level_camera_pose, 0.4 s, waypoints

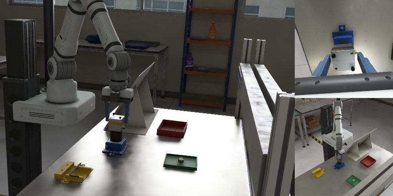R -94 423 1278, 0 100 -1, 98 0 -22, 64. Base. Camera 1349, 1 25 97, 100 -5 0
R476606570500600499598500478064 B500500500

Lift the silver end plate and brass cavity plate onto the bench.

R476606570500600499598500478023
